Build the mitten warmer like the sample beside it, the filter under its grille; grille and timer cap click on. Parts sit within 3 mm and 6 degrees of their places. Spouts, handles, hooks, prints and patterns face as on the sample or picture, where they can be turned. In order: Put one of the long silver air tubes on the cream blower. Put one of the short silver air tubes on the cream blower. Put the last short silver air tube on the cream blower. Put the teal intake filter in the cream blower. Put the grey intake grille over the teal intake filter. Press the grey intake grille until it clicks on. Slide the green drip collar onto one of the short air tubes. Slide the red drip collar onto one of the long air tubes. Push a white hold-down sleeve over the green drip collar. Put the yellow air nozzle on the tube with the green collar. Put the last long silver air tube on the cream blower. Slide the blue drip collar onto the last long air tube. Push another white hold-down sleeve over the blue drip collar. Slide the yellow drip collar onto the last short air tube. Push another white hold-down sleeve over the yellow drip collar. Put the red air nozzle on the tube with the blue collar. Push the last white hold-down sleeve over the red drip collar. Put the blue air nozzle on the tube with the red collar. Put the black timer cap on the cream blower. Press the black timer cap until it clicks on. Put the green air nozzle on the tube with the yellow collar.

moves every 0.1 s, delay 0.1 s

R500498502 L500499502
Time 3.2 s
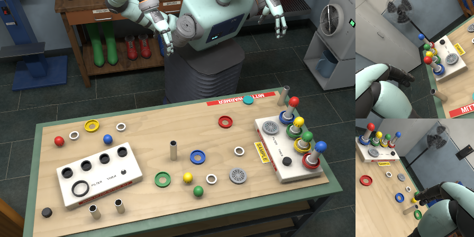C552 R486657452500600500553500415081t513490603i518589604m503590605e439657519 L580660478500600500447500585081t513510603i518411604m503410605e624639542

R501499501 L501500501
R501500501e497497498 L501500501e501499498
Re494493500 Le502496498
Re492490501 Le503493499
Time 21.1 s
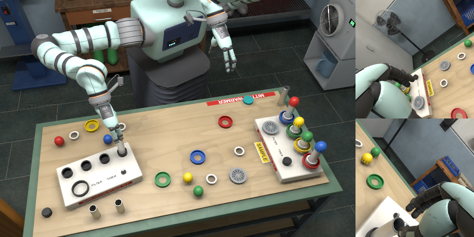C552 R450694386503600499537498407028t513519605i521560607m506560608e385664457 L532660435500600500447500585081t513510603i518411604m503410605e578630501

R504511457500506501500
R504516451500508501500
R504518450499509502500
R504518451499509502500
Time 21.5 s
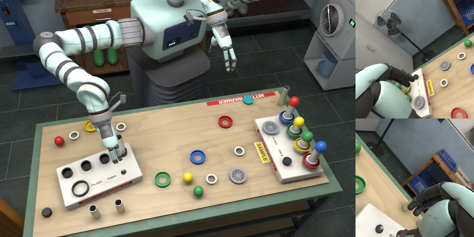C552 R451699369502600501529500404033t513516605i520562606m506562606e394655446 L532660436500600500447500585081t513510603i518411604m503410605e578630501

R504518452499509501500
R504519454499508501500
R503518464499506501500
R502516478499504500500
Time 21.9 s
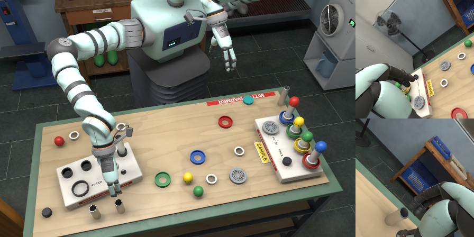C552 R453708347500600502516502401034t513516605i520562606m506562606e411651432 L532660436500600500447500585081t513510603i518411604m503410605e578630501

R501509490
R500502498
hold
hold
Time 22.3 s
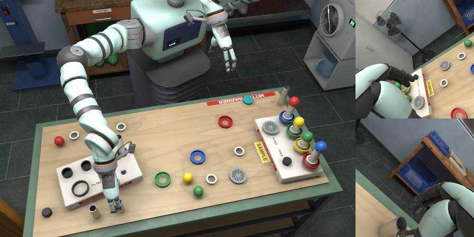C552 R453713340500600501513501401034t513516605i520562606m506562606e417653428 L532660435500600500447500585081t513510603i518411604m503410605e578630501

R501499501
R501505501499500501500
R501511502t500505500i500496500m500496500
R501513502499501500500t500507500i500494500m500494500
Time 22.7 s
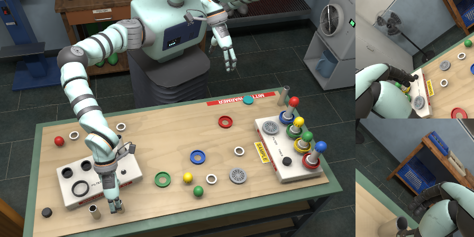C552 R453714340500600500513500401034t513516605i520562606m506562606e418653428 L533660436500600500447500585081t513510603i518411604m503410605e578630501

R501512502i500494500m500494500
R501506502t500506500i500494500m500494500
Rt500505500i500494500m500494500
Rt500500499i500494500m500496500
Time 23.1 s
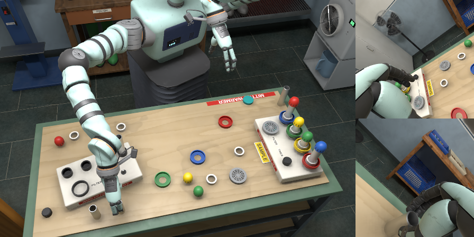C552 R454720340500600500512500401021t513523605i520556606m506556606e418655427 L532660436500600500447500585081t513510603i518411604m503410605e578630501

Rt500505499i500498499m499498499
Rt501513496i499496498m499495497
Rt502520494i499494497m499493496
R500497502t502520493i499492497m500492496
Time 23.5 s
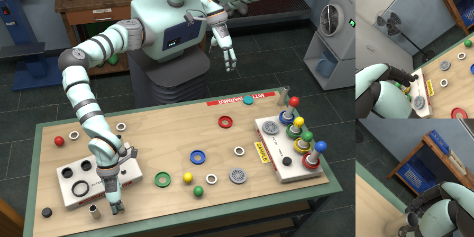C552 R453720340500600500512500401018t513523605i520553605m505554606e418655427 L532660436500600500447500585081t513510603i518411604m503410605e578630501

R500489503t502518494
R499480505
R495475514
R490473526500501500500
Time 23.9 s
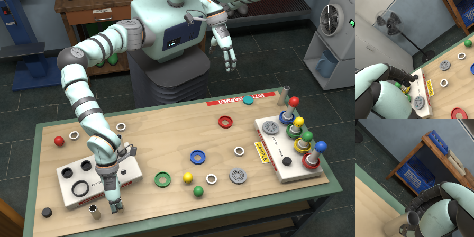C552 R453716340500600500512500401016t513525604i521553605m505554605e417653428 L532660435500600500447500585081t513510603i518411604m503410605e578630501

R485476538500502500500
R481481547500503500500
R479485550501503500500
R479488550501503500500
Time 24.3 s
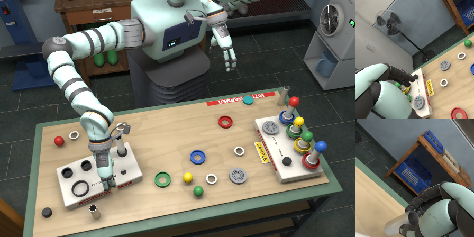C552 R447707355500600499509499400016t513525604i521553605m506554605e401652440 L532660436500600500447500585081t513510603i518411604m503410605e578630501

R480490549501503500500
R481492546
R486497534501501500500e483518523
R492502521
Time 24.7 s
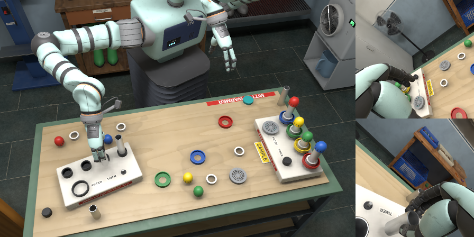C552 R437703376500600499505499400016t513525604i521553605m506554605e386661456 L532660436500600500447500585081t513510603i518411604m503410605e579630501

R497503510
hold
R500498502
hold
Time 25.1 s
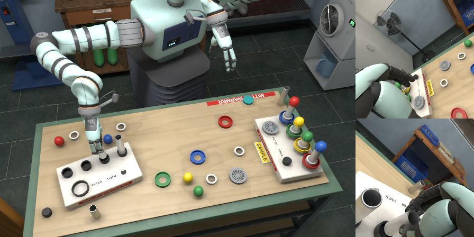C552 R435704381500600499504499400016t513525604i521553605m506554605e383665460 L532660435500600500447500585081t513510603i518411604m503410605e579630501

R500498502t501520493i497490497m499490496
R501501502t502525490i497487496m499488495
R501505502500500501500t502526490m499487495
R501507502i498486495
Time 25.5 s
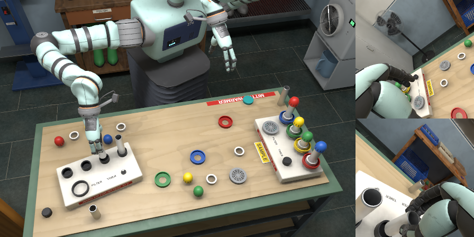C552 R435704381500600500504500400016t513525604i520553605m505554605e383665460 L532660436500600500447500585081t513510603i518411604m503410605e579630501

R500507503t503526489
R500508502
R500510502
R500511502
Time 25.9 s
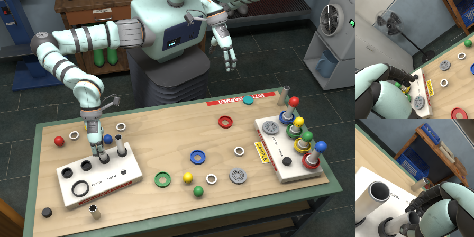C552 R435708382499600499504499400015t513526604i520553605m504553605e383664460 L533660436500600500447500585081t513510603i518411604m503410605e579630501

R499511501
R499508501
hold
hold
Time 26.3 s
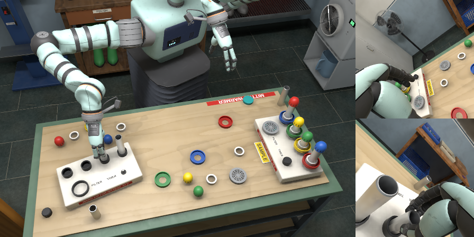C552 R436711382499600499505499400015t513526604i520553605m504554605e383664460 L533660436500600500447500585081t513510603i518411604m503410605e578630501

Rt501519493i498489496m500490495
Rt500507498i499496499m500496499
Rt500499500i500501500m500501500
Rt500499500i500501500
Rt500499500i500502500m500502500
R500499502t500498500i500502500m500503500
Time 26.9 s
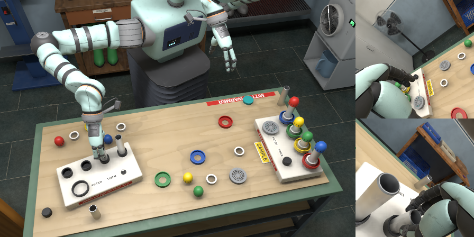C552 R435712382499600500504500400019t513524604i520555606m504555605e383664460 L532660435500600500447500585081t513510603i518411604m503410605e578630501

Rt500497500i500503500m500504500
Ri500503500m500502500
R500497501t500497500m500502500
R500490501t500495500i500504500m501504500
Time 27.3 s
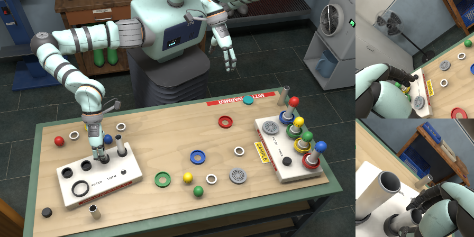C552 R435713382499600500504500400024t512521604i520558606m504558605e383664460 L532660436500600500447500585081t513510603i518411604m503410605e579630501

R501483501
R501477497499501500500
R500476491
R500484477500501500500
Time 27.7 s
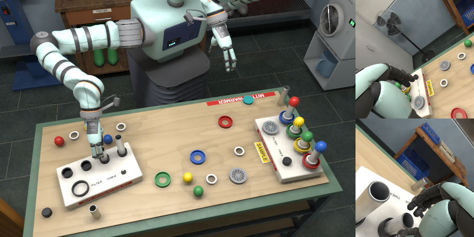C552 R435707381499600499504499400032t512517604i520562606m505562605e383664460 L532660436500600500447500585081t513510603i518411604m503410605e579630501

R500494464500502500500
R499501456500503500500
R499505452500503500500
R499508452499503500500
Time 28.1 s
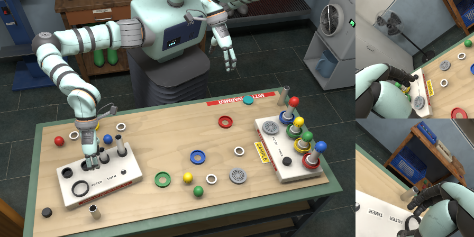C552 R435704366500600500501500400033t512517604i520562606m505562605e391657450 L532660436500600500447500585081t513510603i518411604m503410605e579630501

R498508453499503500500
R498509455499503500500
R499511459498503500500
R500511472
